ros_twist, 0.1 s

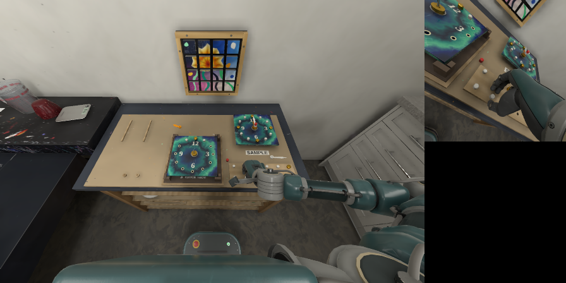R 369 -155 839, -1 0 -100, 100 0 -1, 23, tips 15 28 124, 24 66 125, 6 66 125, -10 40 66, -21 40 59. Base. Head 0 54. Camera 125 -4 1441, 59 0 -81, 0 -100 0

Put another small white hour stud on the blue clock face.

twist: {linear: {x: 0.000, y: 0.000, z: 0.000}, angular: {x: 0.00, y: 0.00, z: 0.00}}
gripper: {position: 0.016}
thumb: {thumb_x: 0.000, thumb_y: -0.010, thumb_z: 0.000}
index: {index_x: 0.000, index_y: 0.000, index_z: 0.000}
middle: {middle_x: 0.000, middle_y: 0.000, middle_z: 0.000}
ring: {ring_x: 0.000, ring_y: 0.000, ring_z: 0.000}
little: {little_x: 0.000, little_y: 0.000, little_z: 0.000}
cmd_vel: {linear: {x: 0.000, y: 0.000}, angular: {z: 0.00}}
head: {pan: 0.00, tilt: 0.00}
